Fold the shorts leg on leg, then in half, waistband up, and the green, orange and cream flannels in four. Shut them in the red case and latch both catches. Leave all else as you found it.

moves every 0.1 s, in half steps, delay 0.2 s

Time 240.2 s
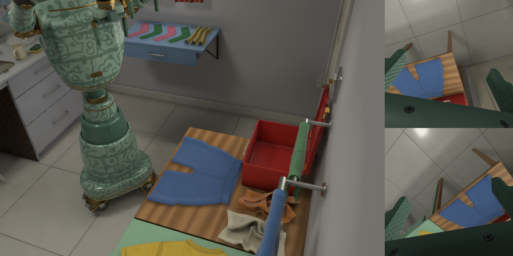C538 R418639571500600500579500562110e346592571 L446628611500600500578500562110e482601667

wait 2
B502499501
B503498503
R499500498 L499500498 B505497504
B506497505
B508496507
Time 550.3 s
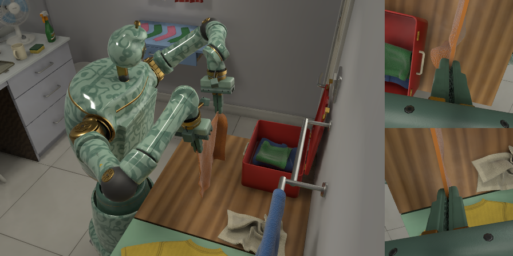C538 R499689461516598512592490463003e446666405 L517684508504598480408512537003e515639591

hold
hold
hold
hold
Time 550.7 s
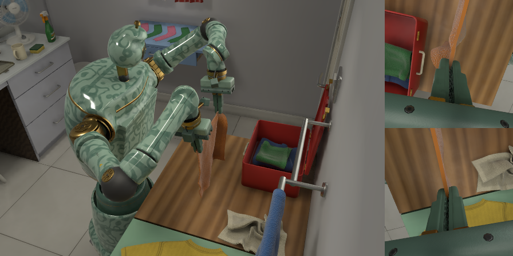C538 R499689461516598512592490463003e446666405 L517684508504598480408512537003e515639591

hold
L500500500507500496500
R500502500501498497500 L500500500516500492500
R501504497505498496500 L501502497524500490500
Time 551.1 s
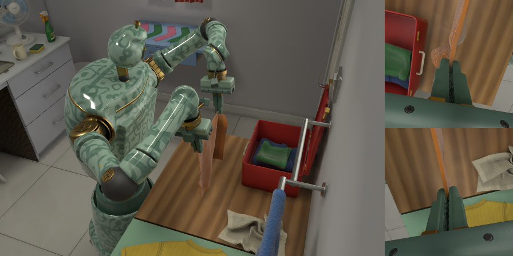C538 R499689461516598512592490463003e446666405 L517684508505598481408512537003e515639591

R503504497507500496500 L504504499528498489500
R504506499507500496500 L504504499529498486500
R504504501505498496500 L504504499527498487500
R502504499503498497500 L502504499523498488500
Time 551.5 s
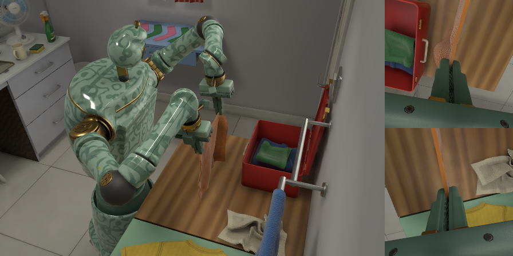C538 R499690461519597516592489463003e445668404 L518685507513599499408512538003e511634582

R502502499503500497500 L502502499520500491500
hold
hold
L499500503500500500500
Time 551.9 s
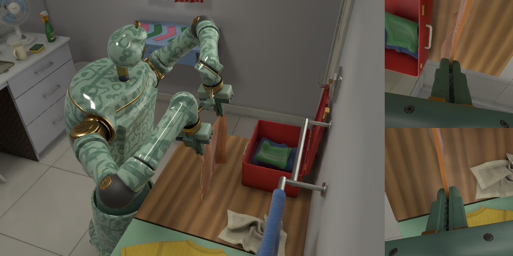C538 R500691461520596519592488463003e444670403 L518686507520597516409512540003e506629571

hold
hold
L498498501
hold
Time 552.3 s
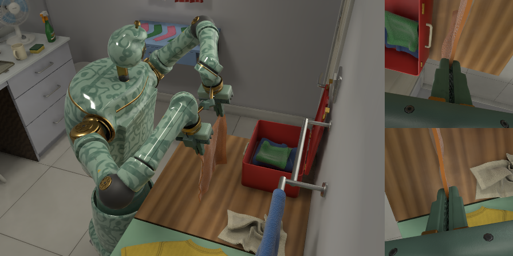C538 R500691461520596519592488463003e444670403 L518686507520597517409512539003e506629570

hold
hold
hold
hold
hold
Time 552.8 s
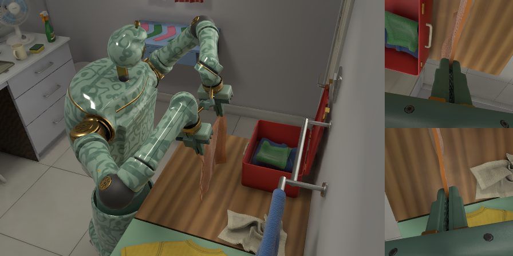C538 R500691461520596519592488463003e444670403 L518686507520597516409512540003e505629570

hold
hold
R504502499 L504502499499500498500
R509508497499500498500e504510501 L509508497
R517514494499500496500e504516499 L517514494499500498500
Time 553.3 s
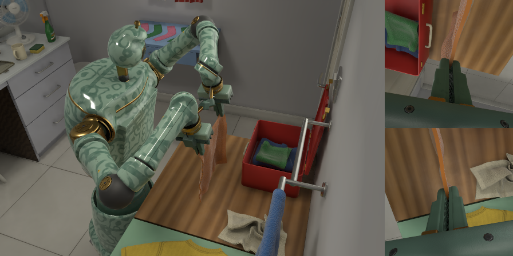C538 R500691461520596519592488463003e444670403 L518686507520597516409512540003e505629570

R520518491 L520518491499502496500
R516520492499500496500 L516522492499502496500
R509522497 L509524497499500496500
R498526501 L496526501500500500500
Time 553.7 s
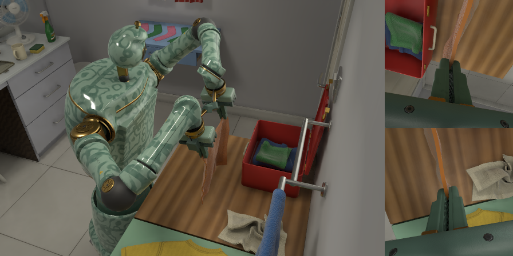C538 R504694459522596519592486463003e445673403 L522689506522596516409514540003e507631569

R485530505501500502500 L485528507
R474530511501500504500 L474530511501500504500
R466532513501500504500 L466532513502500506500
R465530514503500508500 L465532514503500508500
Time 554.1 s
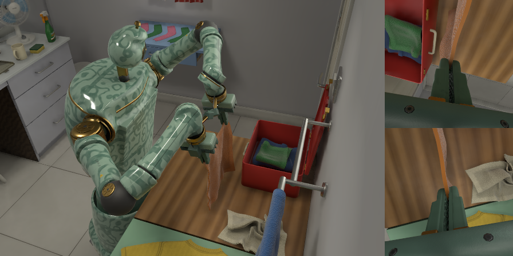C538 R504700459522596519592486463003e444676402 L522695506523596516409515540003e509634569

R465528514505500509500 L465528514503500509500
R463526514506500511500 L463526514504500511500
R461526515504498511500 L461526515504500511500e506508500
R463528514503498509500 L461526515503500509500
